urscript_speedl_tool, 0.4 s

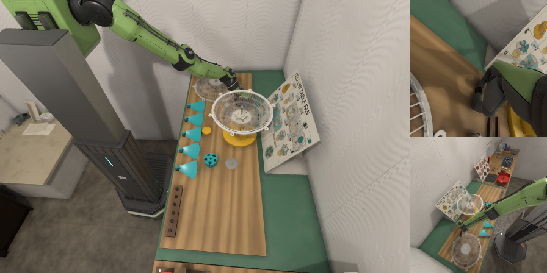R 159 882 884, -5 97 -22, 97 0 -22, 5, tips 18 32 106, 18 61 107, 6 43 70, -10 40 62. Base. Camera 887, -5 79 61, 100 7 0

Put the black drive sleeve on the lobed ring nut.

speedl(in_tool([-0.008, -0.001, -0.035, 0.10, -0.01, 0.41]), a=5)
rq_move(247)
set_thumb([-0.001, -0.002, 0.003])
set_index([-0.002, 0.000, 0.004])
set_middle([0.000, 0.003, -0.006])
set_ring([0.000, 0.003, -0.004])
set_base([0.000, 0.000, 0.000])
